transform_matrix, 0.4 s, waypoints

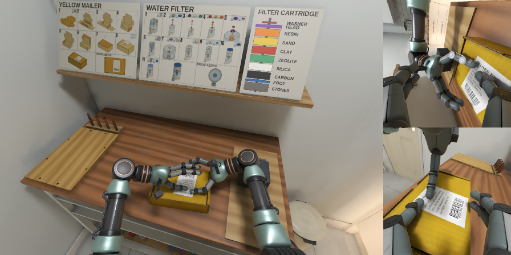R 520 0 956, -3 91 -42, 96 14 24, 90, tips 0 -54 146, 12 52 147, -12 53 147. L 482 5 1002, 10 -92 -37, -3 37 -93, 109, tips 0 64 146, 12 -63 147, -12 -63 147. Base. Head 0 41. Camera 137 -1 1563, 75 0 -66, 0 -100 0
right matrix: -0.279 0.960 -0.026 0.520 0.394 0.139 0.909 0.000 0.876 0.243 -0.417 0.956; gripper: 0.090; thumb: 0.000 -0.054 0.146; index: 0.012 0.052 0.147; middle: -0.012 0.053 0.147
left matrix: -0.995 -0.027 0.097 0.482 -0.100 0.374 -0.922 0.005 -0.012 -0.927 -0.375 1.002; gripper: 0.109; thumb: 0.000 0.064 0.146; index: 0.012 -0.063 0.147; middle: -0.012 -0.063 0.147
base: 0.000 0.000 0.000
head: 0.000 0.720

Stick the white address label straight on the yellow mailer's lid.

right matrix: -0.286 0.958 -0.024 0.519 0.398 0.142 0.906 0.000 0.872 0.250 -0.422 0.953; gripper: 0.094; thumb: 0.000 -0.057 0.145; index: 0.012 0.053 0.147
left matrix: -0.995 -0.034 0.092 0.469 -0.099 0.374 -0.922 0.029 -0.003 -0.927 -0.375 0.999; gripper: 0.120; thumb: 0.000 0.075 0.143
